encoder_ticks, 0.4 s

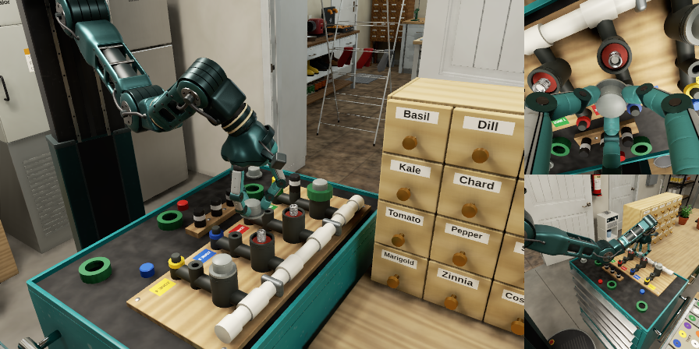R joints -1 52 66 32 -93 134, 655 70 118, -1 0 -100, -56 -83 1, 27, tips 0 -23 151, 18 11 152, -19 11 151. Torso joints 774. Base. Camera 1226 -330 504, -73 54 -42, 61 79 -4
2035,2644,2798,2410,992,3576,27,0,-23,151,18,11,152,-19,11,151,774,0,0,2048

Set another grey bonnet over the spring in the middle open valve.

2042,2729,2601,2414,1092,3506,12,0,-9,145,1,1,142,-2,1,142,774,0,0,2048
